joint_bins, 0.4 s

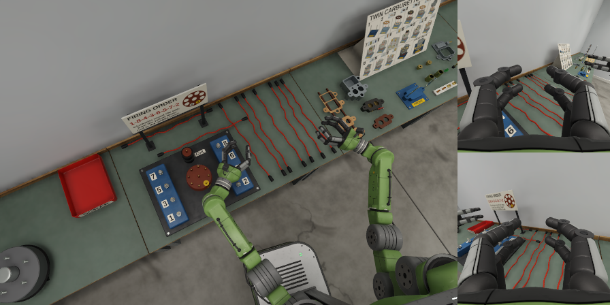R joints 20 -18 86 35 101 -73 45, 669 -179 316, 76 65 -4, 64 -75 -14, 39, tips 18 -28 147, 18 28 147, -18 28 147, -18 -28 147. L joints 20 -20 94 24 103 -72 39, 670 179 315, 76 -65 -3, -64 -76 14, 39, tips 18 28 147, 18 -28 146, -18 -28 146, -18 28 146. Torso joints 673. Base. Camera 329 357 1354, 30 -11 -95, -28 -96 3

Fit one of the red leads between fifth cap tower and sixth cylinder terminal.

128 128 129 130 127 127 131 81 128 128 128 128 128 128 128 128 128 128 128 128 128 128 129 130 127 127 131 80 128 128 128 128 128 128 128 128 128 128 128 128 102 128 128 128
